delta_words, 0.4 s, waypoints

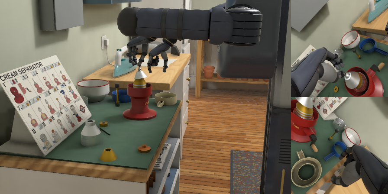R 57 358 1750, 1 100 1, -98 1 -22, 36, tips 15 12 124, 15 82 125, 7 44 75, -10 40 65, -22 39 59. L -36 278 1520, -11 99 8, 84 14 -53, 7, tips 15 -36 125, 24 -58 125, 6 -58 125, -10 -43 56, -22 -42 51. Base. Camera 517, 0 27 96, 100 0 0

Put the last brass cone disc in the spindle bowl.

R right 0 close 1t500500500m500500499r500500500l500500500 L left 1 up 2 near 1 tipaway 0 open 6t500504499i500498500m500496500r500502508l501502506 B500500500
